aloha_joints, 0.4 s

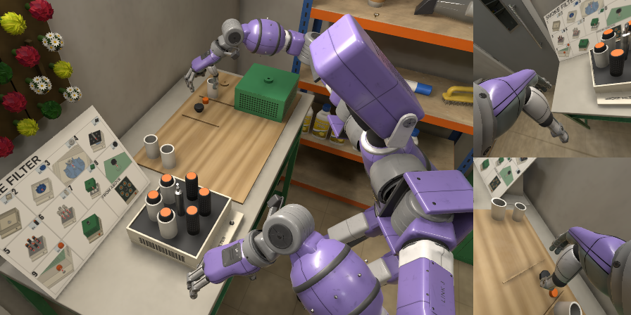R joints 131 87 -87 90 90 -65 2, 508 -497 152, 0 0 -100, 100 3 0, 66, tips 15 7 124, 24 87 126, 7 87 125, -10 40 66. L joints 123 68 -68 120 74 -87 50, 503 253 202, 0 0 -100, -100 0 0, 96, tips 15 12 123, 21 -106 124, 4 -106 125, -13 -107 122. Torso joints 365. Base. Camera 536 566 882, -11 -69 -72, -99 11 4
[2.148, 1.182, -1.193, 2.093, 1.284, -1.513, 0.877, 1.00, 0.015, 0.012, 0.123, 0.021, -0.106, 0.124, 0.004, -0.106, 0.125, -0.013, -0.107, 0.122, 2.279, 1.517, -1.524, 1.575, 1.563, -1.142, 0.028, 0.68, 0.015, 0.007, 0.124, 0.024, 0.087, 0.126, 0.007, 0.087, 0.125, -0.010, 0.040, 0.066, 0.365, 0.000, 0.000, 0.000]

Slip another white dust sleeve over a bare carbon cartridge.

[2.148, 1.182, -1.194, 2.093, 1.283, -1.514, 0.877, 1.00, 0.015, 0.012, 0.123, 0.021, -0.106, 0.124, 0.004, -0.106, 0.125, -0.013, -0.107, 0.122, 2.211, 1.522, -1.483, 1.170, 1.812, -1.176, -0.530, 0.69, 0.015, 0.007, 0.124, 0.024, 0.087, 0.126, 0.007, 0.087, 0.125, -0.010, 0.040, 0.065, 0.365, 0.000, 0.000, 0.000]
